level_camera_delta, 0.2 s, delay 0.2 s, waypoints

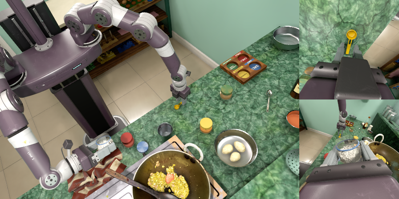R -287 763 375, 73 27 62, 67 -43 -61, 65. L 4 1021 725, 0 100 0, -72 0 70, 30. Base. Camera 1050, -13 80 59, 99 16 0

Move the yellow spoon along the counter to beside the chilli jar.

R500500500501500500490 L500513500500501499500 B500500500
